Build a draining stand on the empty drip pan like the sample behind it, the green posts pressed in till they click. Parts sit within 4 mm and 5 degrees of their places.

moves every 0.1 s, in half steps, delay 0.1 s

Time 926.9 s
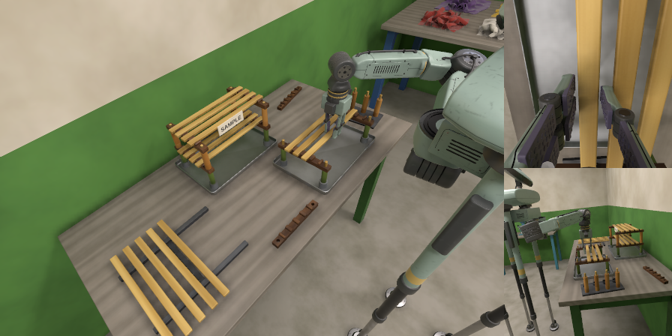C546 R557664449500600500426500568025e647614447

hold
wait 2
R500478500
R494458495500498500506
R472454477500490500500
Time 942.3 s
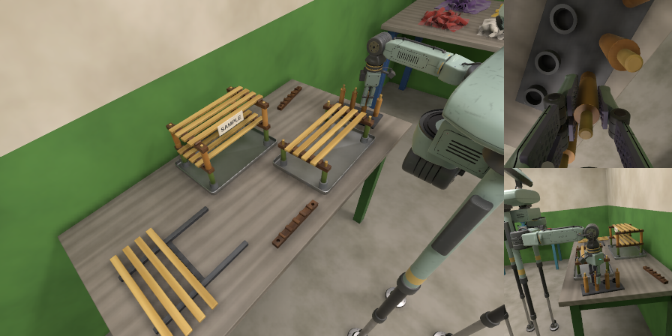C546 R607679513500600500521500598020e659621439

hold
hold
hold
R500476500
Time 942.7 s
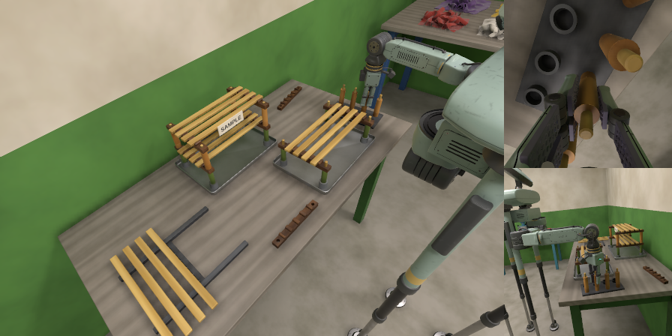C546 R607679513500600500521500598020e659621439

R498450500
R495426494
R488414481e496454496
R475414460e505450484
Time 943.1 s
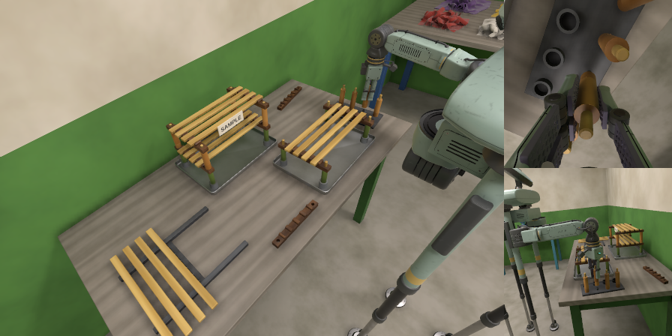C546 R606669512500600500521500598020e658617439

R463426439e510458481
R454446426e512470481
R447458415e510474483
R444468411e507476485
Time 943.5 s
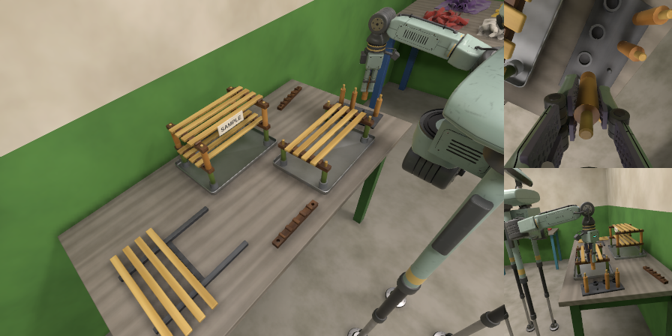C546 R599653500500600501521499598020e660608435

R444474409e507482487
R444482409e503484492
R440488406e498484496
R440492406e494484499
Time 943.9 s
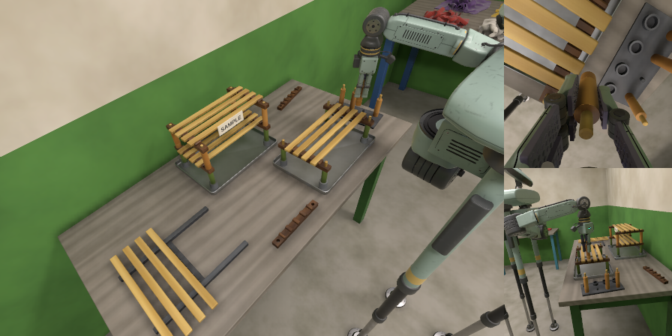C546 R585646478501600501521499598020e661602432

R440494406e490482503
R442496407e483480507
R442496407e477478510
R442496409e473474512
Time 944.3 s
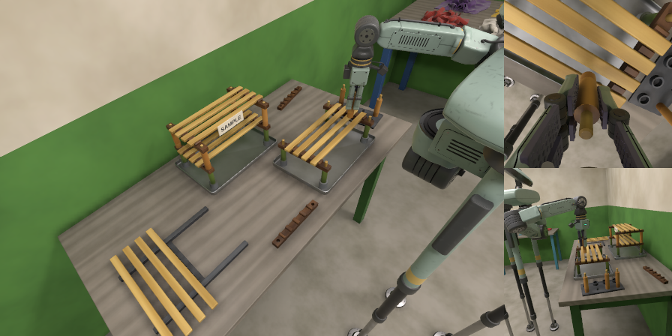C546 R572645457501600501521499598020e657597433

R440496408e464472517
R440498406e455490532
R440496406e444500541
R440496406e434504546
